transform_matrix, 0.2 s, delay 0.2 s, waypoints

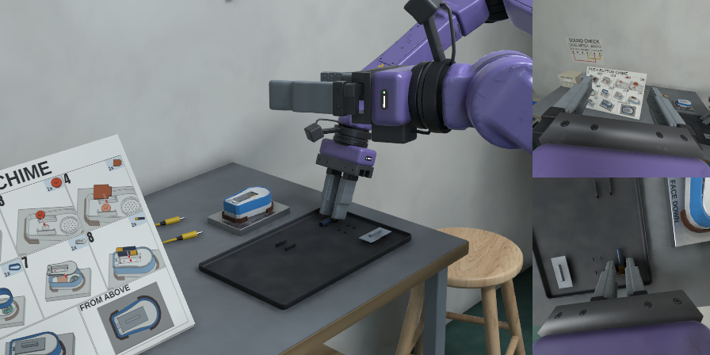R 498 -265 25, 23 30 -93, 80 -60 0, 19. L 473 324 426, 92 -39 -8, -40 -90 -17, 94. Base. Camera 375 1195 684, 15 -91 -37, -99 -15 -4
right matrix: 0.560 0.797 0.226 0.498 0.738 -0.604 0.301 -0.265 0.376 -0.002 -0.927 0.025; gripper: 0.019
left matrix: 0.004 -0.397 0.918 0.473 -0.186 -0.902 -0.389 0.324 0.983 -0.169 -0.078 0.426; gripper: 0.094
base: 0.000 0.000 0.000

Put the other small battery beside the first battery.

right matrix: 0.558 0.797 0.229 0.498 0.737 -0.603 0.304 -0.266 0.381 -0.001 -0.925 0.024
left matrix: 0.004 -0.397 0.918 0.472 -0.186 -0.902 -0.390 0.325 0.983 -0.169 -0.078 0.426
